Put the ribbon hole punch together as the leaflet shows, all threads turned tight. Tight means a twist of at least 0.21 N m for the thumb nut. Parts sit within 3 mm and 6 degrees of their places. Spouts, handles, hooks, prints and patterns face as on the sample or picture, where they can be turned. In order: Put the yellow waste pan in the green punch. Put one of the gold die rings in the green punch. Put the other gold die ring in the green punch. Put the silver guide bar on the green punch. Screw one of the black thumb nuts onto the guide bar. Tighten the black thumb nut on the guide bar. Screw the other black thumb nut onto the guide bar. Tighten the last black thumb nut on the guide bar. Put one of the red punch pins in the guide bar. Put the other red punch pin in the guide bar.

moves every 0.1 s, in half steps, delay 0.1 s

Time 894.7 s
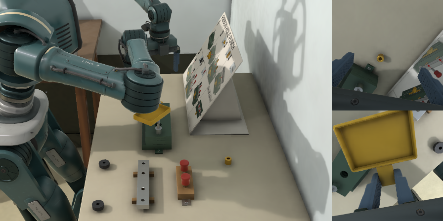C531 R474682561500600500452500412023e487625488 L494685628500600501593500538110e451613686

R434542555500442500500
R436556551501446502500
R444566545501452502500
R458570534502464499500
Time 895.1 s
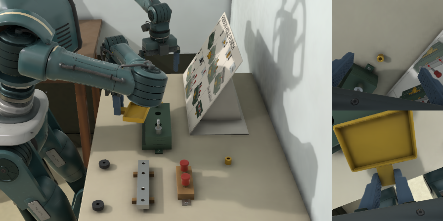C531 R460694572499600499492499400023e487632504 L494685628500600501593500538110e451613686

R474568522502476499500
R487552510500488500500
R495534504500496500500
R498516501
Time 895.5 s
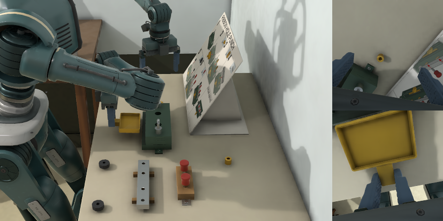C531 R456705575500600499503499400023e486637508 L494685628500600501593500538110e451613686

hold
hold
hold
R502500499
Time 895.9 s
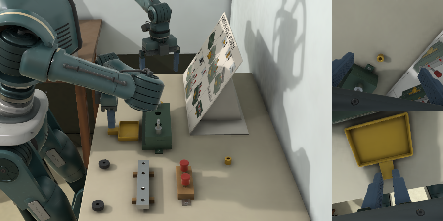C531 R456707575500600500503500400017e486638508 L494685628500600501593500538110e451613686

R500500500500500500529
hold
hold
hold
hold
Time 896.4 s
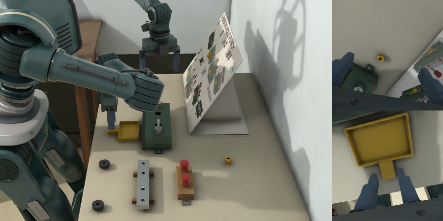C531 R456707575500600500503500400041e486638508 L494685628500600501593500538110e451613686

hold
R500502500
R497508500
R497516500
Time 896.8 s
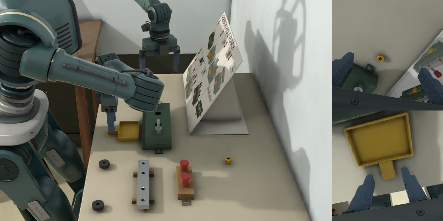C531 R456707576500600500503500400046e486638508 L494685628500600501593500538110e451613686

R497522500
R497524500
R497522500
R500516500
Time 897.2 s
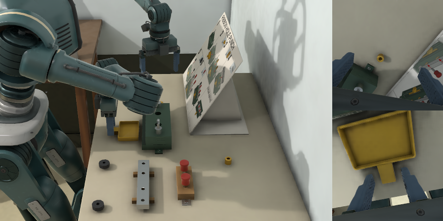C531 R455712575500600500503500400046e484641509 L494685628500600501593500538110e451613686

hold
hold
R500500500500500500472
hold
